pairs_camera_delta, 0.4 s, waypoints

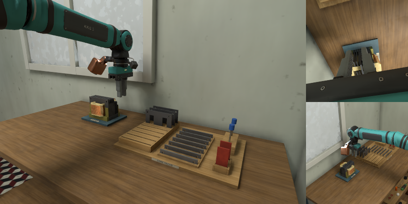R -140 -37 811, -2 96 27, -50 23 -84, 20. Camera 324, 1 -96 -27

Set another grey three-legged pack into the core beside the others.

position x=+146 y=+36 z=-78 rotation rx=-0.2 ry=+0.1 rz=-0.3
